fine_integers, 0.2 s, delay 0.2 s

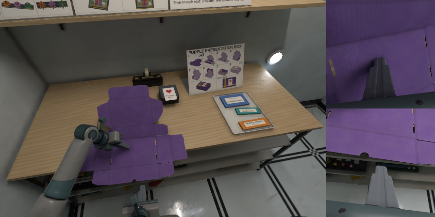R 318 73 808, 70 4 -71, 5 -100 0, 0. L 527 157 817, 19 -46 -87, -3 -89 46, 0. Base. Camera 126 -5 1577, 65 -5 -76, -7 -100 0
31781,7322,80847,-28845,-765,-11896,0,52700,15729,81697,26483,238,2570,0,0,0,0

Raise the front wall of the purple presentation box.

33007,7438,79674,-28857,-763,-11853,0,52621,15660,80561,26560,252,2545,0,5,2,-3
